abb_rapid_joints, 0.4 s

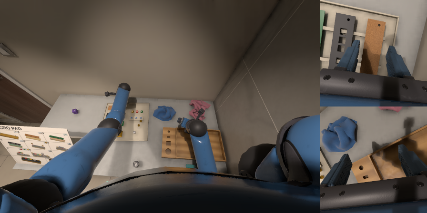R joints -6 -23 140 -8 -88 -145, 384 -214 162, 49 -8 -87, -47 -86 -18, 94. L joints -7 39 43 -31 -82 -86, 655 259 57, 7 51 -86, 99 -13 0, 54. Torso joints 708. Base. Camera 99 -10 840, 53 -7 -84, -14 -99 0
T_ROB_R: MoveAbsJ [-6.1,-22.5,139.7,-7.9,-88.1,-144.6], vmax, fine, tool0;
T_ROB_R: g_MoveTo 94.0;
T_ROB_L: MoveAbsJ [-7.1,38.8,42.8,-31.0,-82.5,-86.2], vmax, fine, tool0;
T_ROB_L: g_MoveTo 54.0;
Set_torso [708.2];
Set_base [0.0,0.0,0.0];

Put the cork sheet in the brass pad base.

T_ROB_L: MoveAbsJ [-6.2,41.2,34.1,-31.1,-76.7,-83.8], vmax, fine, tool0;
Set_base [0.0,0.1,0.0];
